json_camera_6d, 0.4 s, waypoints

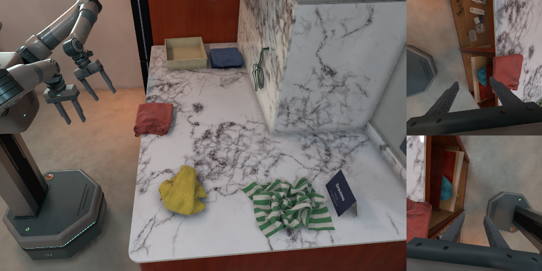R -570 -69 1356, 14 73 66, -99 15 5, 57. L -495 -206 1525, 41 77 48, 91 -34 -22, 92. Base. Camera 959, -1 -75 -66
{"right": {"position": [-0.570, -0.069, 1.356], "rotation": [0.065, 0.662, -0.747, -0.987, 0.150, 0.048], "gripper": 0.057}, "left": {"position": [-0.495, -0.206, 1.525], "rotation": [0.008, -0.532, 0.847, 0.913, -0.341, -0.223], "gripper": 0.092}, "base": [0.000, 0.000, 0.000]}

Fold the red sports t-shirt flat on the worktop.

{"right": {"position": [-0.570, -0.069, 1.356], "rotation": [0.064, 0.662, -0.747, -0.988, 0.150, 0.048], "gripper": 0.056}, "left": {"position": [-0.393, -0.196, 1.559], "rotation": [0.204, -0.476, 0.856, 0.603, -0.627, -0.493], "gripper": 0.092}, "base": [0.000, 0.000, 0.000]}
